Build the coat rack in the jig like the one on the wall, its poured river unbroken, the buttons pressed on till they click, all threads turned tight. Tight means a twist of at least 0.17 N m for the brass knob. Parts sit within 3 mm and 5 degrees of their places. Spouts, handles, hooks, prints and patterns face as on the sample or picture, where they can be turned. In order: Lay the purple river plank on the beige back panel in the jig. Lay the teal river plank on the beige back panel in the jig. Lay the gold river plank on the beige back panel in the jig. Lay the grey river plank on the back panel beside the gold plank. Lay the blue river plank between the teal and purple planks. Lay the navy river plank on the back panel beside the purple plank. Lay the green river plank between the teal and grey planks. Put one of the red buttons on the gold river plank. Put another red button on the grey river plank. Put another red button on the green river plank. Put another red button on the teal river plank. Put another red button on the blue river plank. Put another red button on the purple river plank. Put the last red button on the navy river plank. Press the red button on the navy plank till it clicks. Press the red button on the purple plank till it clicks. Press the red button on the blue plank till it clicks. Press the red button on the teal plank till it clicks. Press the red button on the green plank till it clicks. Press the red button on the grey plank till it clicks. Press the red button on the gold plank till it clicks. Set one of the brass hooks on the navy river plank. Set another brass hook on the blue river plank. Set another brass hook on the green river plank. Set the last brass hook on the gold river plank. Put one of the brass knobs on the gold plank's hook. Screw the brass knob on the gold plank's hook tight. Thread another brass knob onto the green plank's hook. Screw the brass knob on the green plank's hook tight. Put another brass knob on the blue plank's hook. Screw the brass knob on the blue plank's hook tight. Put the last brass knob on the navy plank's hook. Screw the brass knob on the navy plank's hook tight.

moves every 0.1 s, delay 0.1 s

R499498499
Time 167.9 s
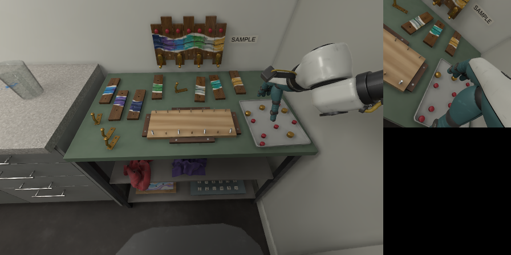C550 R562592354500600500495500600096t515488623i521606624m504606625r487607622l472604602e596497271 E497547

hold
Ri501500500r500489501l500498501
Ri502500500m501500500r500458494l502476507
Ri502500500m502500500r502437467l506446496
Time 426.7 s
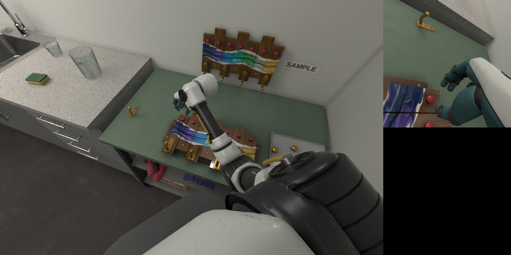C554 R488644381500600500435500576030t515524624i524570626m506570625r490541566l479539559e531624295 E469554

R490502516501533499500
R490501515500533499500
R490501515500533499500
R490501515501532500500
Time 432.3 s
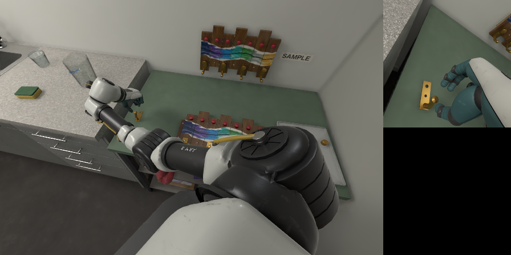C554 R430649388500600500543500590030t515524624i524570626m506570625r490541566l479539559e474602305 E452554

R499515499
R500512499
R500507499
R500502499
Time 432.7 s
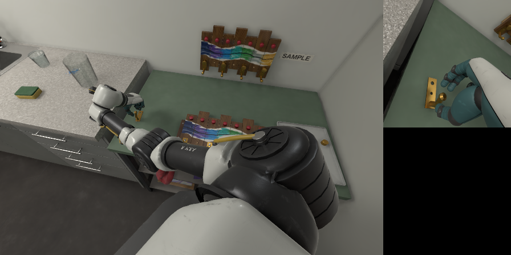C554 R430655388500600500543500590030t515524624i524570626m506570625r490541566l479539559e474602306 E452554

hold
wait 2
Rt500504500i500494499m500495500
hold
Rt500504500i500495500m500495500
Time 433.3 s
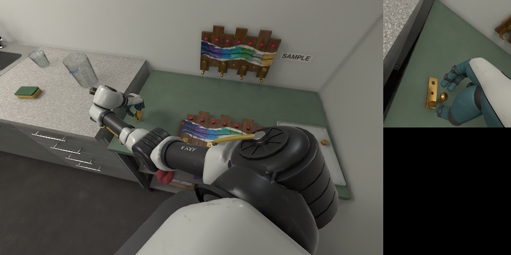C554 R430655388500600500543500590026t515526624i524567625m506567625r490541566l479539559e474602306 E452554

Rt500503500i500496500m500495500
Rt500503500i500496500m500495500
Rt500503500i500495500m500495500
Rt500504500i500496500m500495500
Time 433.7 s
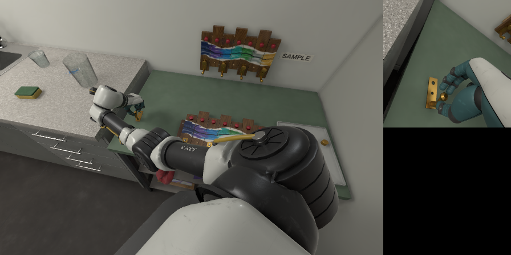C554 R430655388500600500543500590016t516530624i524561625m506561625r490541566l479539559e474602306 E452554

Ri500496500m500495500
Rt499504500i500495500m500495500
Rt499499500i500495500m500501500
Rt500501500i500499500m500499500
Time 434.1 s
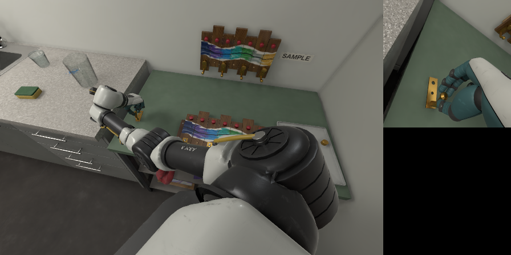C554 R430655388500600500543500590009t515532625i524556626m506556626r490541566l479539559e474602306 E452554

Rt501507498i499499499m500497498r500500499
Rt501510498i499499499m500495498r500500497l500500497
Ri499498499
Ri499496499r500500497
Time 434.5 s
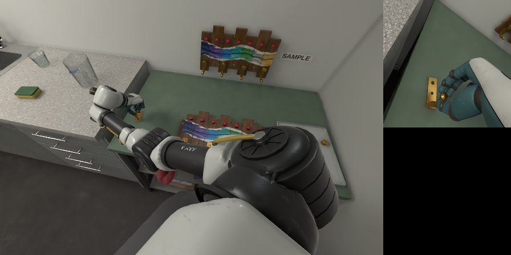C554 R430655388500600500543500590009t515533624i524556625m507556625r490541565l479539558e474602306 E452554

Rr500500497l501501498
Rm499495498l501501498
Rr500500497l500501498
hold
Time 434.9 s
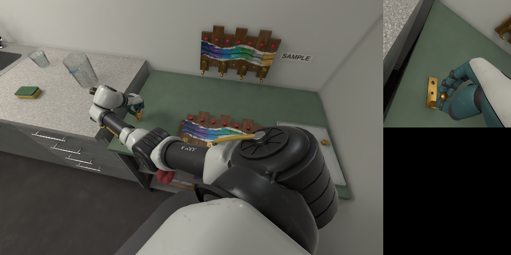C554 R430655388500600500543500590008t515533625i523556626m506556626r490541561l479540555e474602306 E452554

Rr500501498l500500498
R500495498
R500489498
R506482496500498500500r499501499l500501499
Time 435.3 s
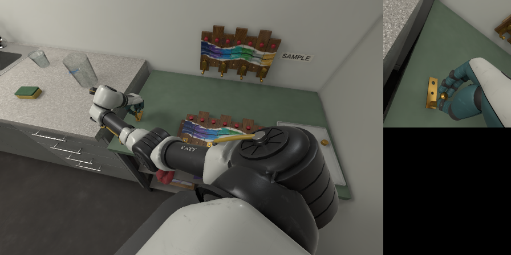C554 R430654388500600500543500590008t515533625i523556626m506556626r490541558l479540553e474602305 E452554

R517479491500495500500
R529481485500493500500
R537485481500491500500t501509497i499496498r500501499
R541489480501489500500t501511497i499495498m500495498l500500499
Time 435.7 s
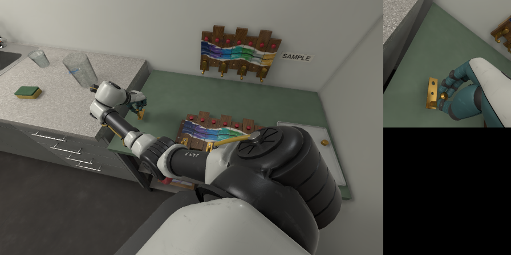C554 R439647384500600500536500593008t515533625i523556626m506556626r490542558l478541552e484613298 E452554

R544490479501488499500r500501499
R546490477500487499500m500494498r500500499
R547489477500487500500t500510497r500500499
R547489477500487500500l500501500
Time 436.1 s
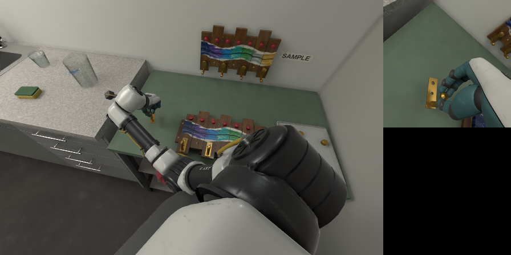C554 R457644375500600500518500598007t516534624i524556625m506556626r490543556l478541551e501625290 E452554

R547489476500487500500
R545489477500488500500
R541490480500489500500
R535491483500491499500
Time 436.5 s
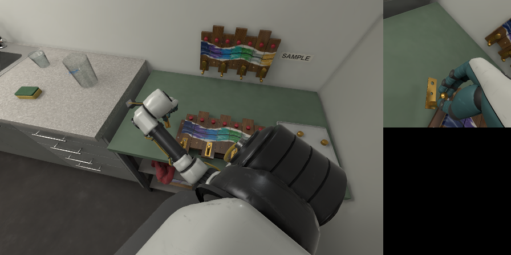C554 R474641367500600501502499600007t515534624i524556625m506556626r490543556l478542551e518630287 E452554

R526493486499493499500
R516495490499495500500
R507497495
hold
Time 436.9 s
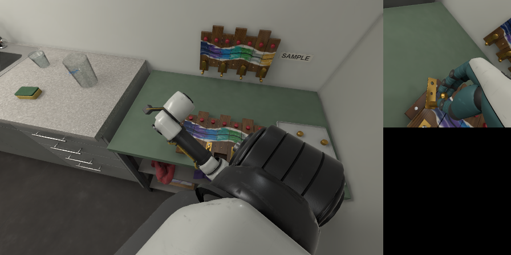C554 R486639361500600500491500600007t515534624i524556625m506556626r490543556l478542551e538629287 E452554

hold
hold
hold
R499499500
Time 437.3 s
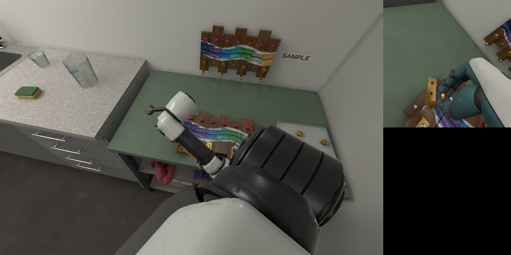C554 R486639361500600500491500600007t515534624i524556625m506556626r490543556l478542551e539629287 E452554

R499499501
hold
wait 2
B500500499
B498501492
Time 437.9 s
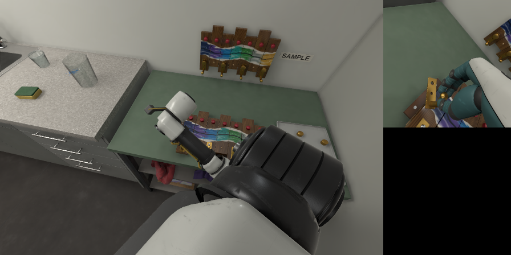C554 R486639362500600500491500600007t515534624i524556625m506556626r490543556l478542551e539629288 E452554

B496501479
B493502466
B490503455
B488504444
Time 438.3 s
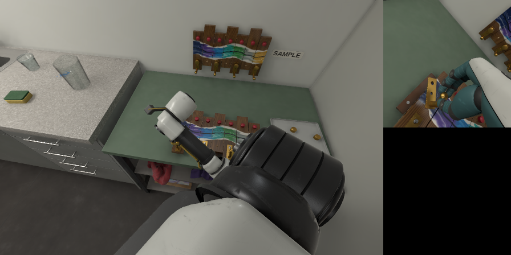C554 R486639361500600500491500600007t515534624i524556625m506556626r490543556l478542551e540629286 E452554

B486504435
B485504430
B485505426
B485505424
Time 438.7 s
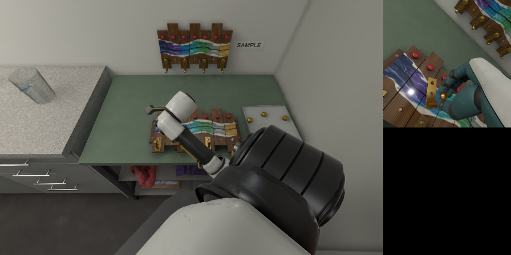C554 R486639361500600500491500600007t515534624i524556625m506556626r490543556l478542551e540629286 E452554

B484505423
B485505428
B486505433
Rm500493496 B487504440
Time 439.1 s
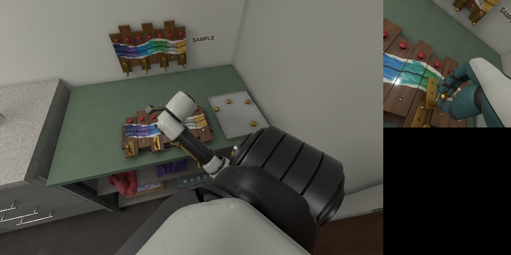C554 R486639361500600500491500600007t515534624i524556625m506556626r490543556l478542551e540629286 E452554

B489503449
B492502460
B494502471
B497501485
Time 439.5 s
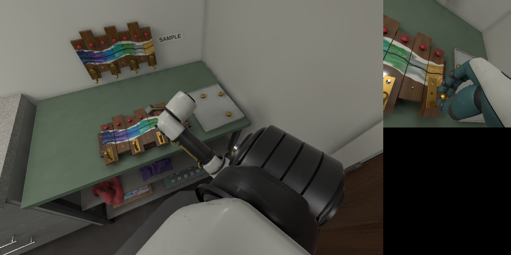C554 R486639362500600500491500600007t515533625i524556625m507556625r490543556l478542551e538629288 E452554

hold
hold
hold
hold
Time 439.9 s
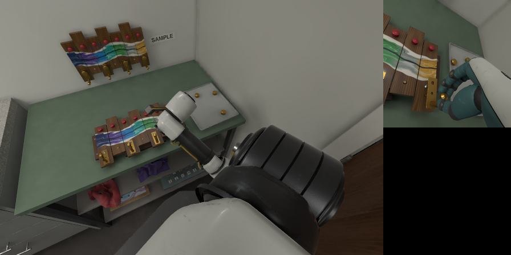C554 R486639362500600500491500600007t515533625i524556625m507556625r490543556l478542551e539629288 E452554

hold
hold
R499503499
R499507499
